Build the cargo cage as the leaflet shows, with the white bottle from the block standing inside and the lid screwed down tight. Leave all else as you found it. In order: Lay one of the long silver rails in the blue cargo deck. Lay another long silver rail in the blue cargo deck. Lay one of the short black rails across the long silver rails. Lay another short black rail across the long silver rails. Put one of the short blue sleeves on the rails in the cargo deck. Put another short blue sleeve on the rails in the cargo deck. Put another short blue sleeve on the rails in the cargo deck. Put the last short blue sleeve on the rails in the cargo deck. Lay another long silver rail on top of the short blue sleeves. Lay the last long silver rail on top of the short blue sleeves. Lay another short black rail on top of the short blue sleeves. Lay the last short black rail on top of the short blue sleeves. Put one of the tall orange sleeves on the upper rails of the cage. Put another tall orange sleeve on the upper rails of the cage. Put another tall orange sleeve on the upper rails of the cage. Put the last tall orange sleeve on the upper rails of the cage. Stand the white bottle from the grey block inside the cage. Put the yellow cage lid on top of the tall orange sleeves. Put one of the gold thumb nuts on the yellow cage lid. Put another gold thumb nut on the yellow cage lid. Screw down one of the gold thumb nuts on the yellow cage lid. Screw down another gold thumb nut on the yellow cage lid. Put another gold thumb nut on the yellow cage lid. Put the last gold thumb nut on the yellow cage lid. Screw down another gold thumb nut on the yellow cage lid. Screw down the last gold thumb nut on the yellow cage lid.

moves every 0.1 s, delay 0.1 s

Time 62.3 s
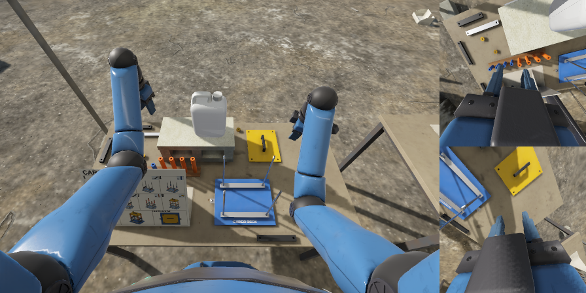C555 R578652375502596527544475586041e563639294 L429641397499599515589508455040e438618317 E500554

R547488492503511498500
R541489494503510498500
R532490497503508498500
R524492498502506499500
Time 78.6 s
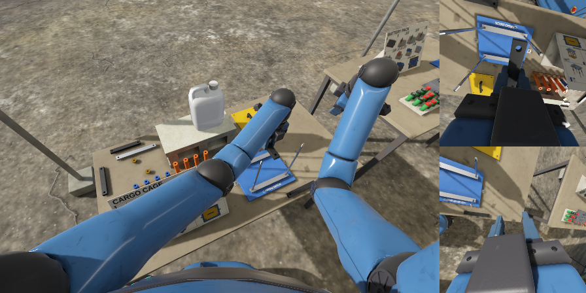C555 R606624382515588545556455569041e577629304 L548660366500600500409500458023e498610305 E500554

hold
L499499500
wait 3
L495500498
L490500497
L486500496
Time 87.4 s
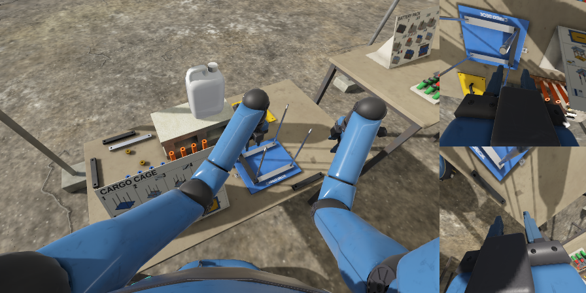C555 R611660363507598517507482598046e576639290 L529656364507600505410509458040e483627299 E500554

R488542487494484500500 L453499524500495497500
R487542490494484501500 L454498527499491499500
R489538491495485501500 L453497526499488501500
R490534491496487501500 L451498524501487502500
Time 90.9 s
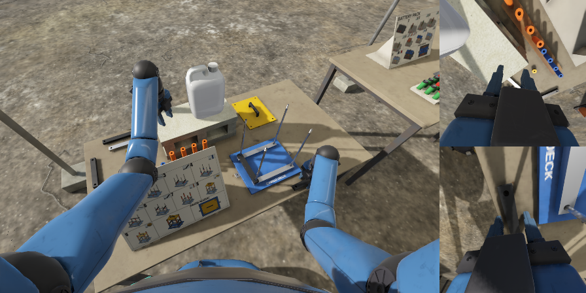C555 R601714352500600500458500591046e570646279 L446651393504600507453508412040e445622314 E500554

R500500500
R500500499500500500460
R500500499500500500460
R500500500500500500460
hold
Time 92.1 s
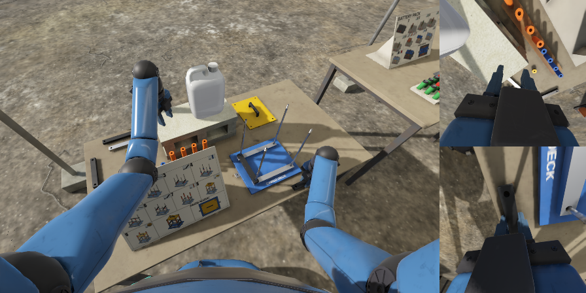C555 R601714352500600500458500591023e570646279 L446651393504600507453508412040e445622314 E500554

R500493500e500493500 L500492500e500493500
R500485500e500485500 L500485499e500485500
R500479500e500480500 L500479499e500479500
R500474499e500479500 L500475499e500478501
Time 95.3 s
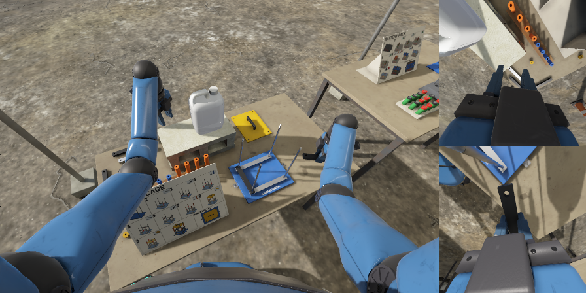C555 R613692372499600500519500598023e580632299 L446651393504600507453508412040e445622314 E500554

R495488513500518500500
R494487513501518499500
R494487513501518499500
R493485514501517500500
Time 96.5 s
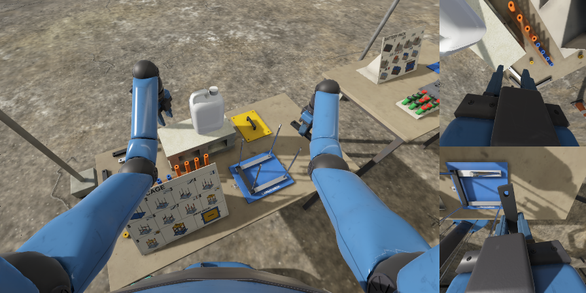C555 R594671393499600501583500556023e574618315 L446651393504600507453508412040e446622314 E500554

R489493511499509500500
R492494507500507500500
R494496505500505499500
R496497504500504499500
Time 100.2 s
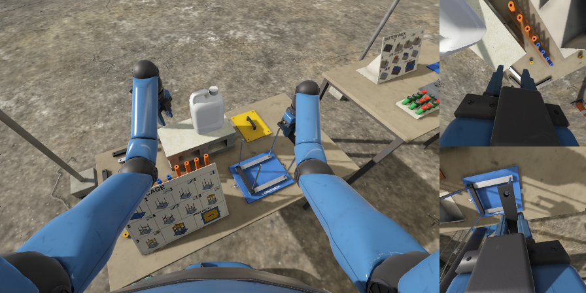C555 R578672391500600500591501542023e566623313 L446651393504600507453508412040e445622314 E500554

R500521500501500497500
R500526500502500497500
R500533499502500496500
R500538499502500496500
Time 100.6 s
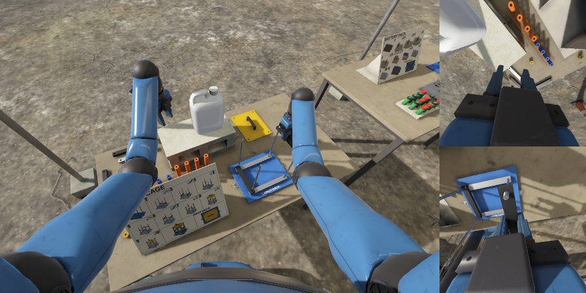C555 R578681391503600501591496542023e565624311 L446651393504600507453508412040e445622314 E500554

R500536500502500497500
R500530500
R500521500
R500514499
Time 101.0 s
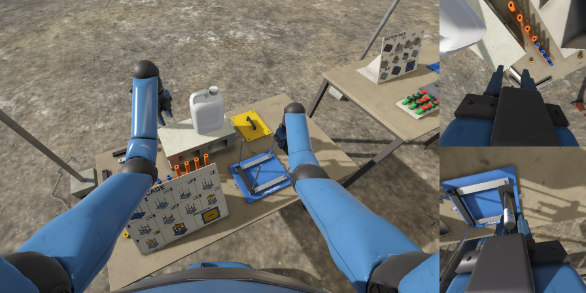C555 R578696391508600503590492542023e564625311 L446651393504600507453508412040e445622314 E500554

R500507499
R500502500
hold
hold
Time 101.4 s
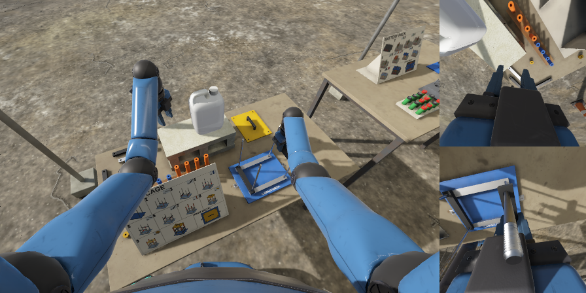C555 R578701391507600504590492542023e564624312 L446651393504600507453508412040e445622314 E500554

hold
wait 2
R500498500
hold
hold
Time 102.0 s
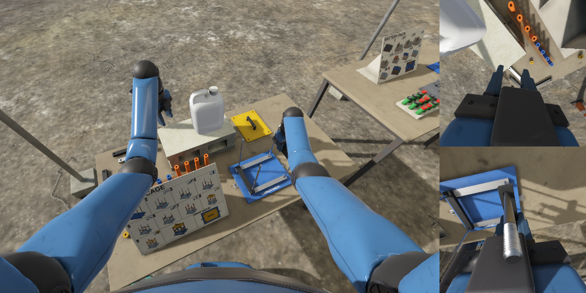C555 R578700391507600504590492542023e564624312 L446651393504600507453508412040e445622314 E500554

hold
R500501499 L500501500
R500505500e500505501 L500506500e500505500
R500512500e500512501 L500512499e500513500
R500518500e500518501 L500518499e500518500
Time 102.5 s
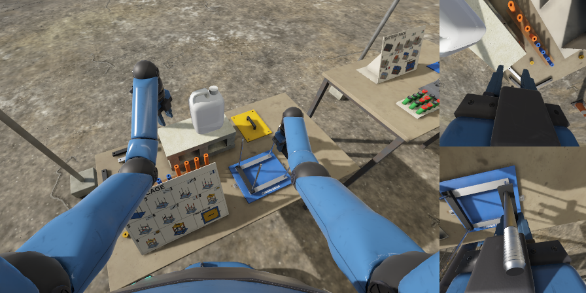C555 R578701392508600504590492542023e564623312 L446652393504600507453508412040e445621314 E500554

R500523500e500518501 L500523500e500520500
R500524500e500517502 L500525500e500521499
R500521500e500518501 L500521500e500520500
R500519500e500519500 L500519500e500519501
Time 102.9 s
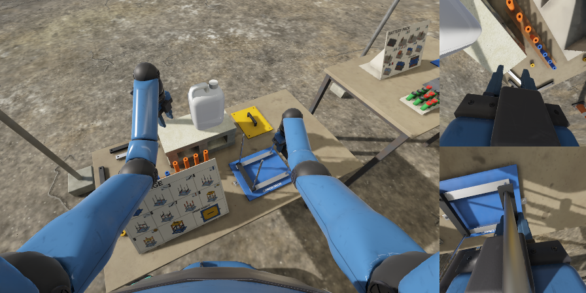C555 R578703391507600504590492542023e564622312 L446653393504600507453508412040e445622313 E500554

R500517499e500520499 L500517499e500519501
R500518499e500520500 L500518499e500519500
R500518499e500519500 L500518500e500519501
R500518500e500519500 L500518500e500519501
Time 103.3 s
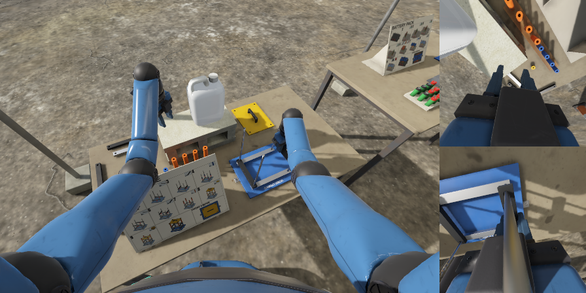C555 R578702391507600504590492542023e564622312 L446653393504600507453508412040e445622314 E500554

R500518500e500519500 L500518500e500519501
R500518500e500519500 L500518499e500519500
R500518500e500519501 L500519499e500519500
R500518500e500519500 L500518499e500519501
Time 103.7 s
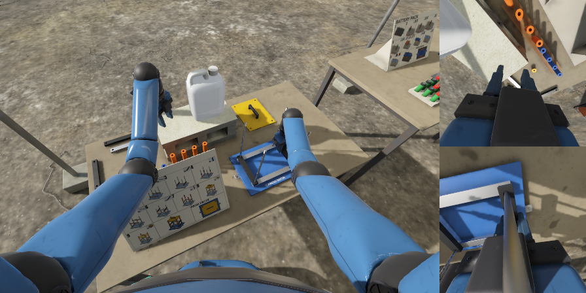C555 R578702391507600504590492542023e564623312 L446653393504600507453508412040e446622314 E500554

R500518500e500520500 L500518500e500519501
R500516499e500521499 L500516500e500518501
R500513499e500521498 L500513500e500517502
R500506500e500514499 L500507500e500510502
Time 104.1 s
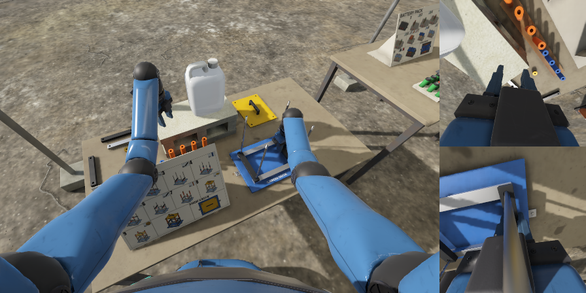C555 R578702391508600504590492542023e564623312 L446652393504600507453508412040e445622314 E500554

R500501500e500504500
Re500499501
L500500499
hold
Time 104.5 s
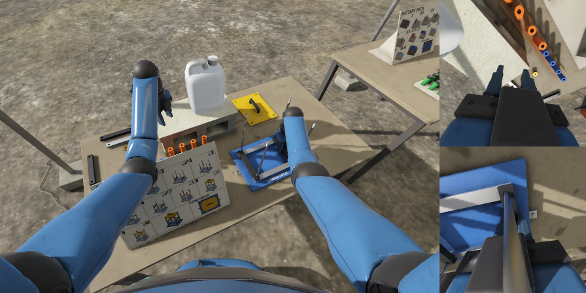C555 R578700392508600504590492542023e564624312 L446651393504600507453508412040e446622314 E500554

R500501500500500500517
hold
L500500500
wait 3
L500500500500500500503
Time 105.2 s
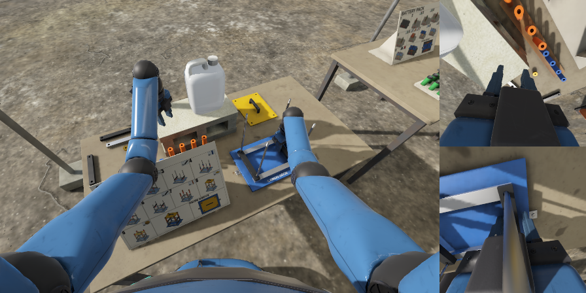C555 R578701391507600504590492542040e564624312 L446651393504600507453508412040e445622314 E500554

R500493499 L503498500500497500500
R500483499 L507497500501494500500
R500473500 L512495500502491500500
R500465500 L516494500502488500503
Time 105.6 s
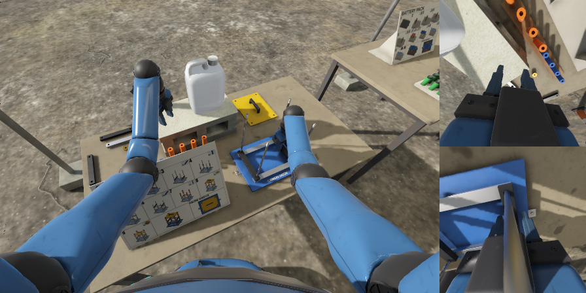C555 R578697391508600504590491542040e564625311 L447651393504600508457509410040e446622314 E500554

R500458500 L520493499503485500495
R500453499 L521492499504483500500
R501450499 L522492499504483500500
R501449500 L523491499504483499505
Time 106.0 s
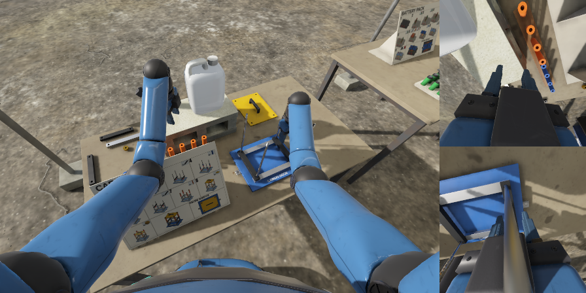C555 R578679391508600504590491542040e563626310 L455648393501599513477513403043e451624313 E500554

R497451498500500500500 L523491498505483498500
R492455493501499500500 L522491497505483498500
R483472484503496501500 L522491496504482497500
R475497473506494502500 L522491495504482496500
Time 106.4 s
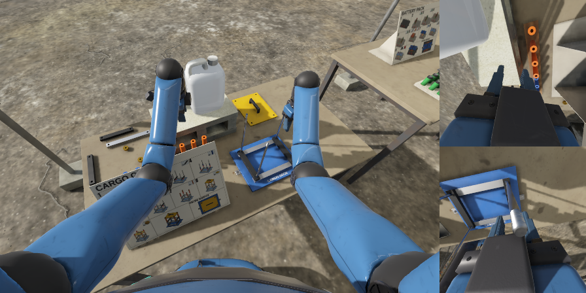C555 R576658390507600505590491542040e563625311 L465644392499598520504520402038e456625311 E500554

R475509463509493502500 L522491495505483496500
R482507456512492503500 L522490495505484496500
R492502453513493504500 L521490494505484496500
R501499452511495504500 L521491493505483495500
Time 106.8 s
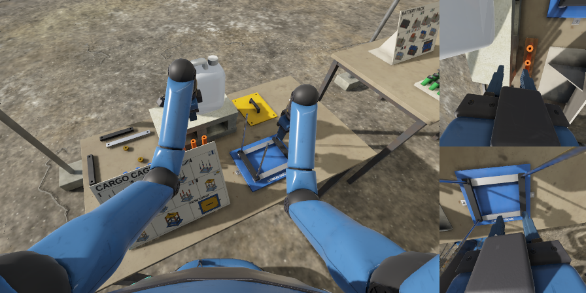C555 R567658375503598520586487550040e559639294 L475640390499596527531526408038e462627309 E500554

R505501451508497502500 L521491493505483494500
R505506451504498501500 L521491493505484494500
R503512451501500500500 L520491492505484494500
R502517451498503499500 L520491492504484493500
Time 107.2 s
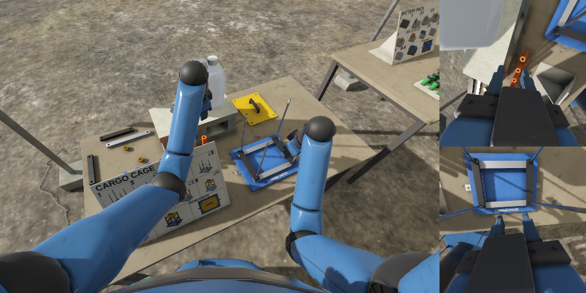C555 R568658354498595533583483553040e559650272 L484636387499594534555529422038e466628306 E500554

R506518452496507500500 L519490491504484492500
R513518455495512501500 L519490491505484492500
R518518463495514500500 L519491490505485492500
R520520472496514500500 L519491490504485492500
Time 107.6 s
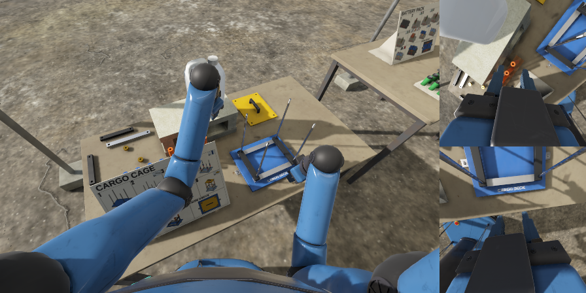C555 R571666333501596529588485544040e557654252 L493632383500591541576527440038e470630303 E500554

R518520480497512500500 L518491490504485491500
R514519485498509499500 L517491490504485490500
R508513491499505499500 L517491489504485490500
R503506496 L516491488503486490500
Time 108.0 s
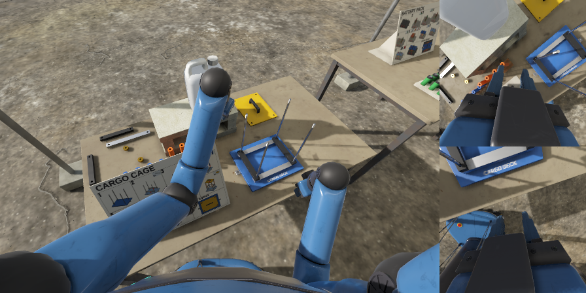C555 R579674324506597524595487529040e554654242 L501628379502588547590518461038e474631299 E500554

L516490487503486490500
L516490488503486490500
L516491488503486489500
L515491487503486488500
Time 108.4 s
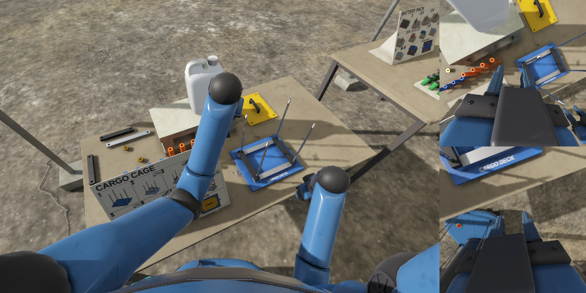C555 R579676323507597523595487527040e554654240 L508624373505585552598505483038e478632296 E500554

L514491486503487488500
L514491486503487488500
L513491486502487488500
L513491486502487488500
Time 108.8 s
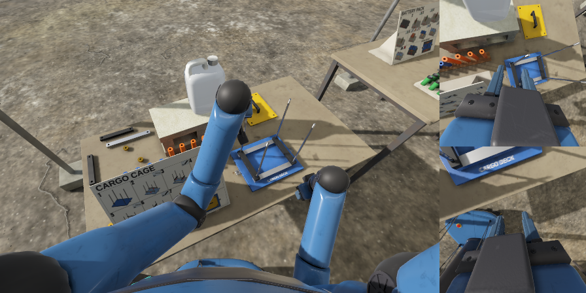C555 R579676323507597523595486527040e554654241 L515620367509581557599487504038e481634292 E500554

L512492487502488488500
L510492488501489489500
L508493489501491491500
L506495492501493493500
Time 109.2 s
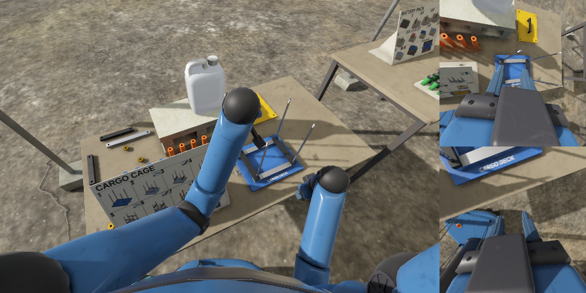C555 R579676323507597523595486527040e554654241 L520616362512578561593469521038e483635289 E500554

L504498495500496495500
hold
hold
hold
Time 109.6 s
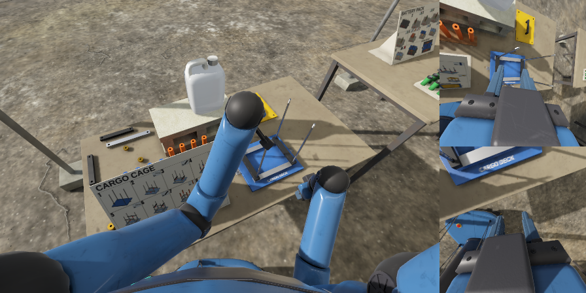C555 R579676323507597523595486527040e554654241 L522615359514577563588462527038e484635288 E500554

B498502500
B495506500
B489511501
L498498498 B484517501
B478522501
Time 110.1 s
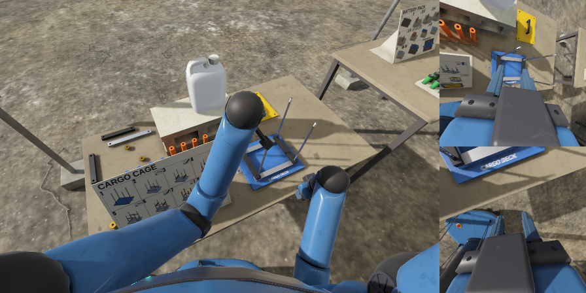C555 R579676322507597523595487527040e553654240 L521615359513577562589462527038e483635287 E500554

B474527501
B470531502
B467535502
B463537502
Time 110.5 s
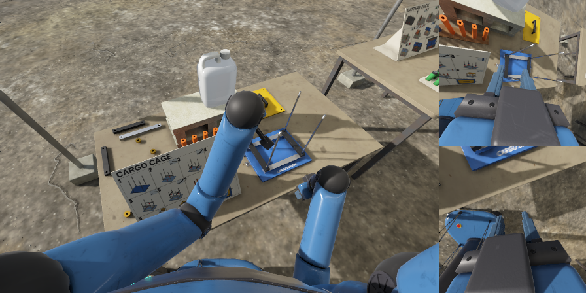C555 R579676323507597523595487527040e554654240 L522615359514577563589462527038e484635288 E500554

B461539502
B460541502
B460542502
B460542502
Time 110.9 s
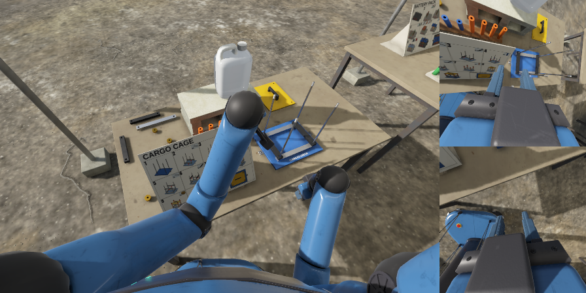C555 R579676323507597523595487527040e554654241 L522615359514577563589462527038e484635288 E500554

B461541502
B462540502
B464537502
B467534502
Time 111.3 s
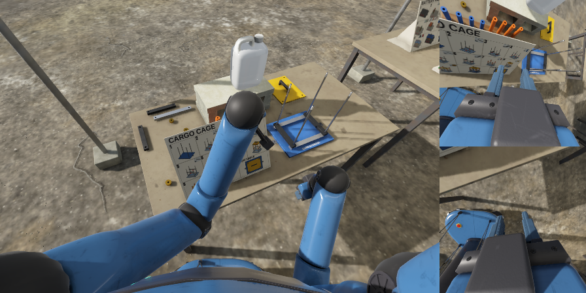C555 R580676323507597523595486527040e554654241 L522615359514577563588462527038e484635288 E500554

B471530501
B475526501
B480521501
B485515501
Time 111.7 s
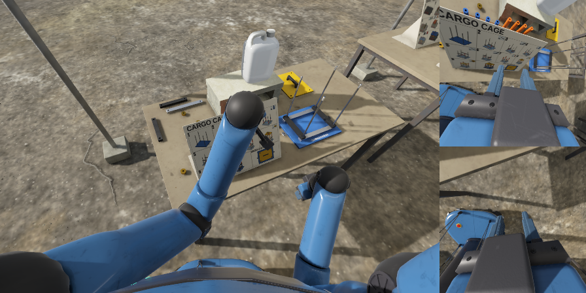C555 R580676323507597524595486527040e553654240 L522614359514577563588462527038e483635287 E500554

B490510501
hold
B499502499
B500504499
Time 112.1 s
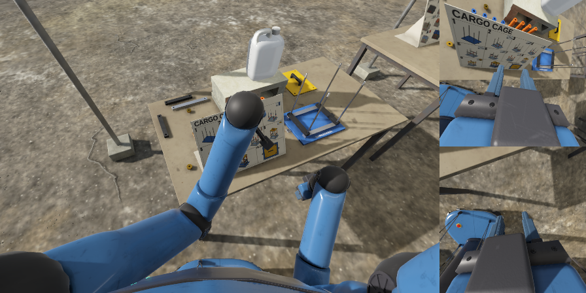C555 R580676323507597524595486527040e554654241 L522614359514577563588462527038e484635288 E500554

B501508498
B502511497
B501514497
B501518496
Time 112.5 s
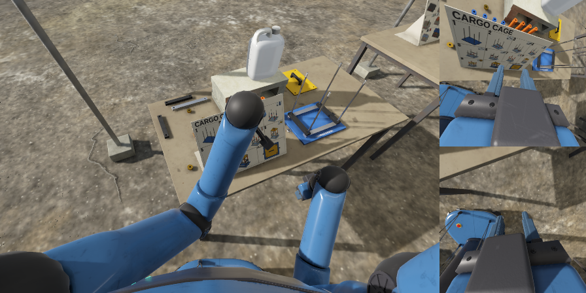C555 R579676323507597523595487527040e553654241 L522615359514577563589462527038e483635288 E500554

B502521495
B503524494
B503527493
B504530492
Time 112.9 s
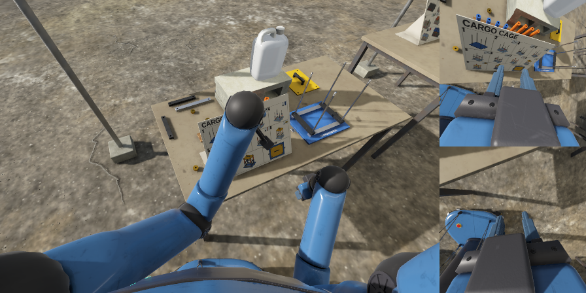C555 R579676323507597523595487527040e553654241 L522615359514577563589462527038e483635288 E500554

B504533492
B504537491
B504540490
B505542490
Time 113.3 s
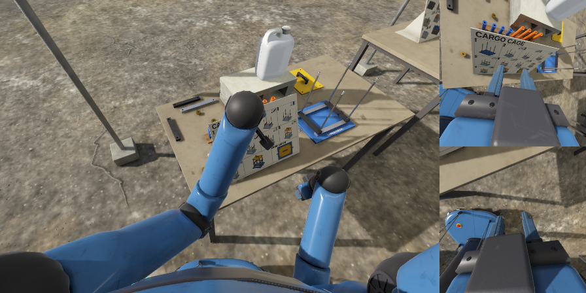C555 R579676323507597523595487527040e553654240 L522615359514577563589462527038e483635288 E500554

B505545489
B505548488
B505550488
B506552488
